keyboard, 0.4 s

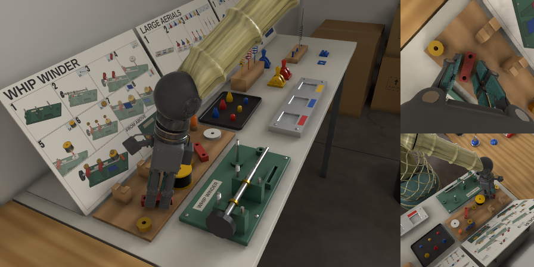R -114 500 545, -26 96 -1, -4 0 100, 36. Camera 537, -3 55 84, 100 5 0

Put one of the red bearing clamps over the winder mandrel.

> x36
